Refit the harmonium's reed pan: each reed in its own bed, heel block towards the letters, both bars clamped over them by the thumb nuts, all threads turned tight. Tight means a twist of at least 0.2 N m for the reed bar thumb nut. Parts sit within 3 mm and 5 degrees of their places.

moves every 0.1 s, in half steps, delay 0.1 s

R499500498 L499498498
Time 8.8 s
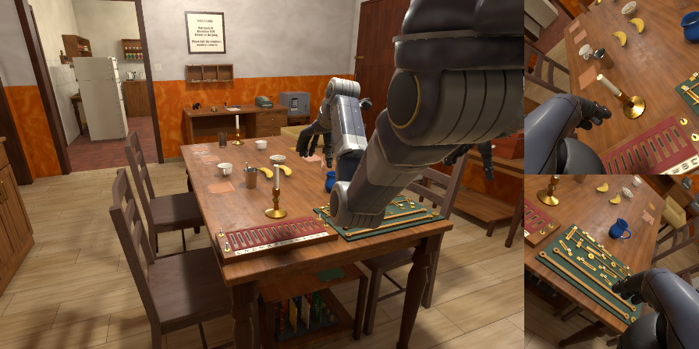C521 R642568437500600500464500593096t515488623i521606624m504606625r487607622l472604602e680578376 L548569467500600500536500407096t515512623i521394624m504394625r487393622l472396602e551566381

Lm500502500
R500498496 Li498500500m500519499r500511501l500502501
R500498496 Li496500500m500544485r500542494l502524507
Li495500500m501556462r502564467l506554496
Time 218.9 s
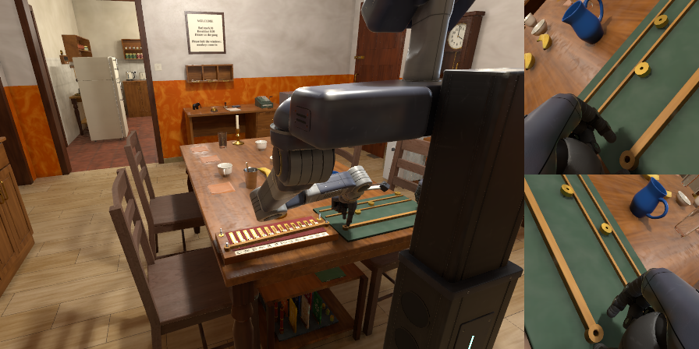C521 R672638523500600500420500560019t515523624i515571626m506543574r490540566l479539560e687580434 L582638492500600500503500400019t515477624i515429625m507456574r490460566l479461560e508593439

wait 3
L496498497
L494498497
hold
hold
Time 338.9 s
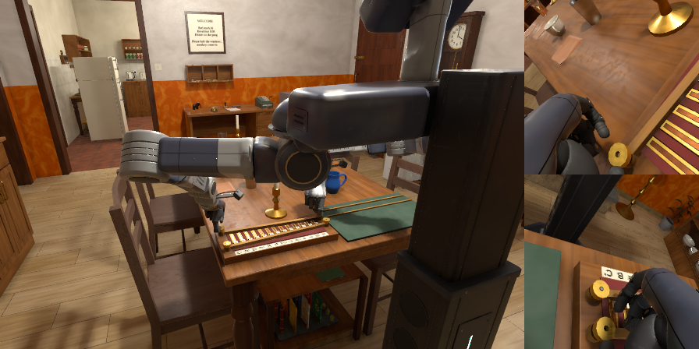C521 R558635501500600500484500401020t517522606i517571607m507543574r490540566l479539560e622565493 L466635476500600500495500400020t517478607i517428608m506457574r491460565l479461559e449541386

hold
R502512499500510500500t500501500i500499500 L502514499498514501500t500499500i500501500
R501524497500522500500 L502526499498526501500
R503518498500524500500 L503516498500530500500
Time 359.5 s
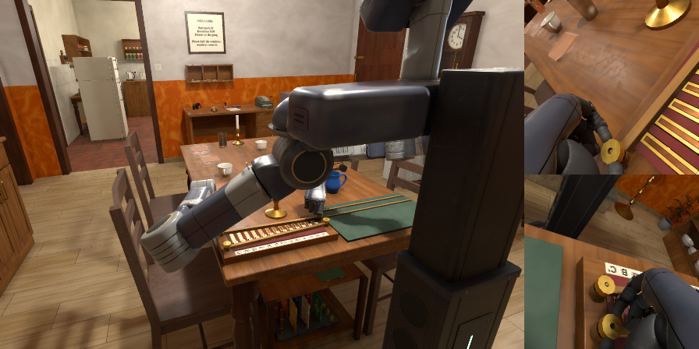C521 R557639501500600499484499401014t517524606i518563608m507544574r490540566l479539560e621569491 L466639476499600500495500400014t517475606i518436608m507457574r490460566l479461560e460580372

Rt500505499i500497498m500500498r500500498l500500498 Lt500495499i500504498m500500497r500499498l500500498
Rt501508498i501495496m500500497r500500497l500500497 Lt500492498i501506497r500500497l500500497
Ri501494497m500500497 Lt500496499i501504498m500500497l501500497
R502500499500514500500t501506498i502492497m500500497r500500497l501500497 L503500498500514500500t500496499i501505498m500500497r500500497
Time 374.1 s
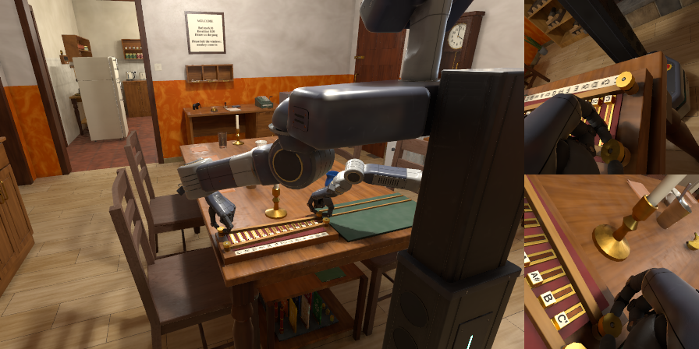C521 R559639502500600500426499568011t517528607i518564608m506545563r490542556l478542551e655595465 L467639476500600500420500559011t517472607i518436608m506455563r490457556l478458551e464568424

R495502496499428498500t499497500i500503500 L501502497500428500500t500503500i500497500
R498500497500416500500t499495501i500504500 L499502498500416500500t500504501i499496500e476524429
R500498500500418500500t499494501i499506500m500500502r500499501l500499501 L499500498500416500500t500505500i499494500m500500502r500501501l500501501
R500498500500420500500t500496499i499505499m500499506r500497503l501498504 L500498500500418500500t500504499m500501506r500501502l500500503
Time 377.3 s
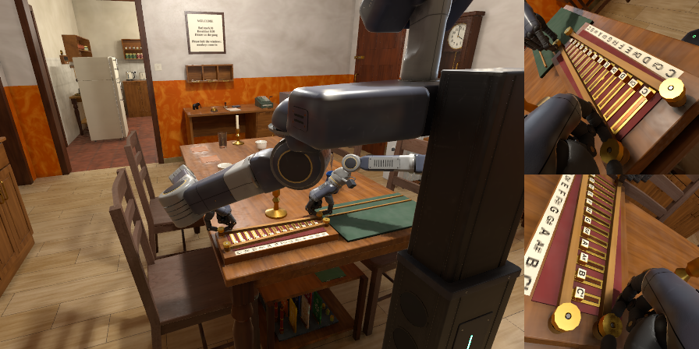C521 R558639502501600500401501516010t517528607i518564608m506544564r490541557l479540552e657582475 L467639476500600500400500505010t517471606i517436608m506455563r490459557l479459551e459573409

R502502495500582500500 L503500494500584500500
R500500496501584502500t501505498i501493497m500501499r500501500 L503500494498584501500e528472576
R500500496503562501500t501502499i501497499 L503498494499560503500t500498499i501504499
Rt500499500i500501500m500499501r499500500l500499500 Lt499500500i500499500m500501501r500501501l500501501
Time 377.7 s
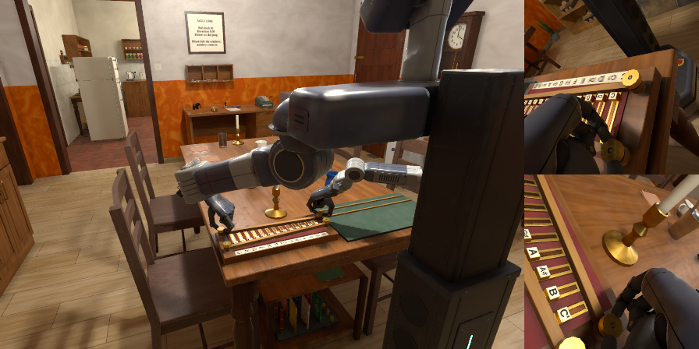C521 R559639502500600500425500567011t516528607i518564608m506545563r490542556l478541551e655594465 L468639476500600500419500558011t518472607i518437608m506454563r490458556l478458551e464568424

R498500497499476498500t500498500i500502500m500499501r500499500 L500500496499478503500t499501500i500498500
R496502497499436498500t500496501i499503500 L500502496498436501500t499503499i499497499
R499502498502420499500t500495501i499504500 L498502497500418500500t500504501i500496500e476524433
R500498500500418500500t500495500i499505500m500500503r500499502l501499503e502436549 L498500497501416502500t500505500i499494500m500501503r500500502l501500502
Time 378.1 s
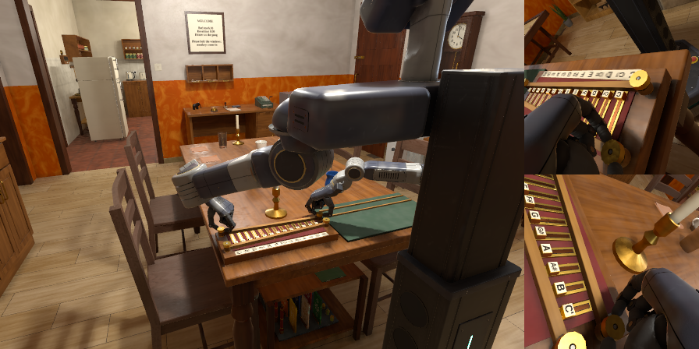C521 R558640501501600500409501542015t516525607i517566608m506544564r490541556l478540551e657589470 L467639476501600500405501533014t516474607i517434608m506455563r490459557l478459552e462570419

R500498500500420500500t500498499m500500506r500501504 L499500498501418502500t500504500m500500506r500501504l501502503
R499498498501418502500t501500499m500500506r500499505l501499506 L497500499501418502500t500501499m500501507l501501505
R499498498499414503500m500500506 L497498499500414500500i500500499m500500506r500501506l500501503e494528412
R499498498498412501500m500500505r500500502 L499498498500412500500m500500505l500500502
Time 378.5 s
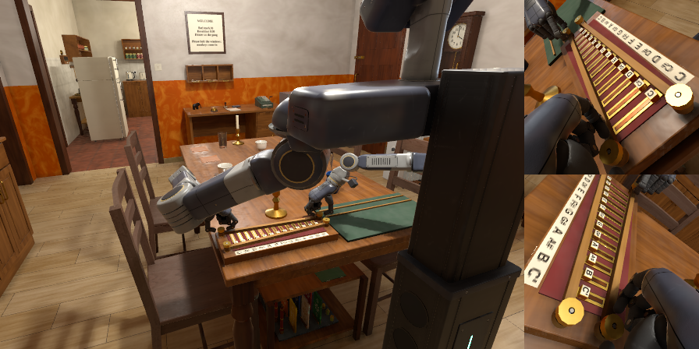C521 R558640502500600501404500472020t517522607i517571608m506544570r490540561l479539556e652578481 L467639476500600499408499462020t516478607i517429608m506457571r490460562l479461556e458578396

R498498497500406500500r500500502l500500502 L498500497501406502500t500499500r500499503l500500502
R500498496500398500500r500500502l500500502e406474541 L498500497501400502500m500500502r500500502e519528411
R500498496500404500500r500500502 L498498497502404499500r500500501l500500502
R500498496500414500500r500500502 L501498497502412499500r500500501
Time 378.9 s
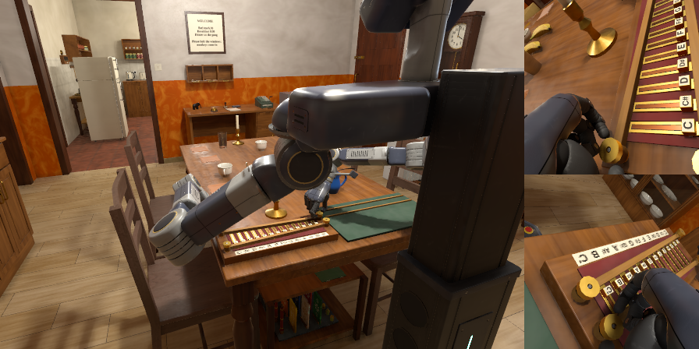C521 R557639501500600500448500415020t517523607i517571608m506544574r490540564l479539559e633574489 L466639476499600499457499410019t516477607i517429607m506456574r490460565l478461558e462584377

R503500496500424500500t501505500i501494500r500500502e417476516 L502498499500424500500t501495499i501505500l501500502e516514466
R502500499500456500500 L502496499502456499500
R502500499 Lt501496500
Rt499498500i500494500 Lt500498500i500505500
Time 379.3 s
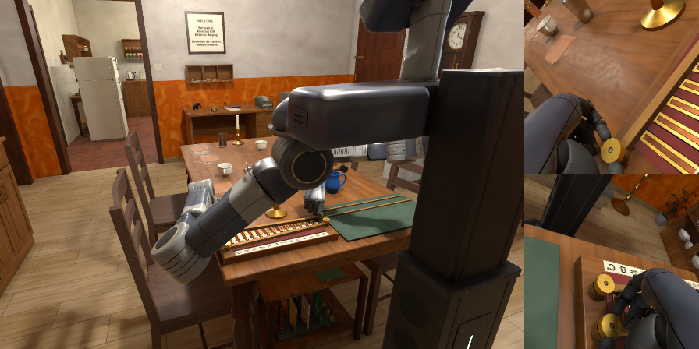C521 R557639501500600500481500402013t518526607i518565608m506544574r490540566l479539559e622571491 L466639476500600500492500400013t517473606i518434607m506456574r490460566l479461560e465586372

Ri500495500 Lt499503500
R503500498500500500500i500499499 Lt500502500i499500500
Rt500502499i500498498 Lt500499499i500502499r500500499l500500499
Rt501506498i501496497m500500497r500500497l500501498 Lt501495499i501504498m500500497r500500497l500500497
Rt501507498i501493497l501500497 Lt500493498i501507497
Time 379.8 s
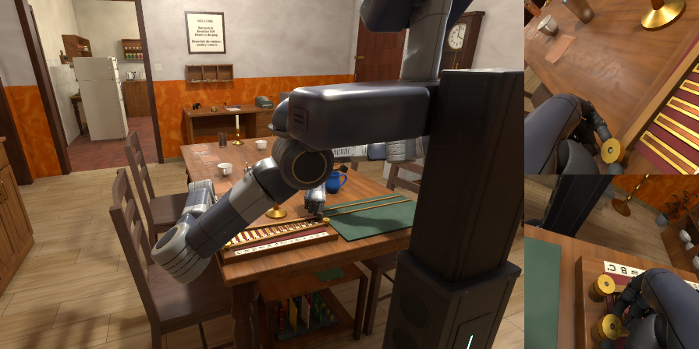C521 R557639501500600500481500402013t517525606i518563608m506544574r490540566l479539559e622571491 L466639476500600500491500400013t517474606i517435608m506456574r490460566l479461559e464586372

R502498499m500500497l501501497 Lm500500497r500500497
R502498499500508500500t500506498i501492497m500500497r500500497l501501498 L503500498498508501500t500494498i501507497m500500497r500500497l501500498
R502498499500540500500m500500497l501500498 L503500498498540501500t501494498m500500497l501499498
R503500501501570502500m500500497r500500497l500500498e573520487 L504500500500570500500m500500497r500500497l501499498
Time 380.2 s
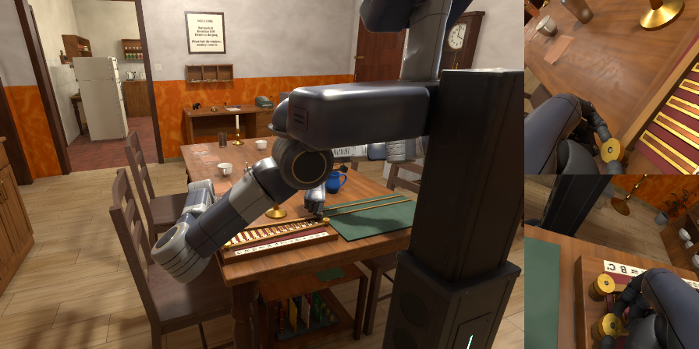C521 R557639501500600500474500403011t517528607i518563608m506544570r490540562l479540556e626572490 L466639476500600499485499401010t517472606i518436607m506456570r490460562l479461556e463584374

R503500501501588502500m500500497r500500497l500500498 L504500500500588500500m500500497r500500497l500500498
R504500500500598500500e594526468 L506500499500600500500m500500497l500500498
R504500500500600500500m500500497r500501497l500501498 L506500499502602499500m500500497r500499497l500500498
R503500498500596500500 L508500498502598499500
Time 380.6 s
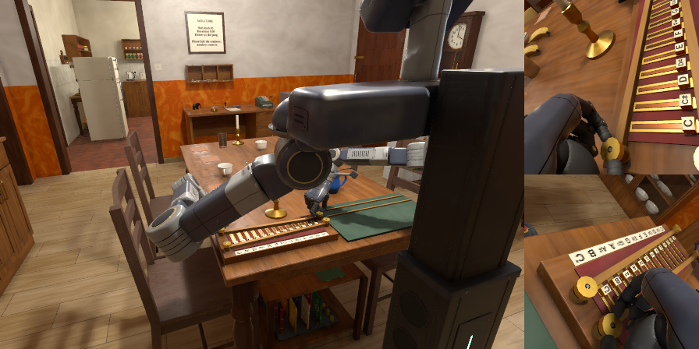C521 R558639502500600500418500442011t517528607i518563608m506544566r491540559l479540553e647577483 L466639476499600499425499434010t517471606i518435607m506456566r491460559l479460553e458579389

R503500498500592500500 L507500496500592500500i501508497m500499498l500499498
R503502496500586500500m500501498r499501499l500501499e544526460 L507500496498586501500e503466597
R503502496501582502500 L506500494500582500500m500499498r499499499e509466591
R503502496502580499500e513540461 L506500494500580500500e518472586
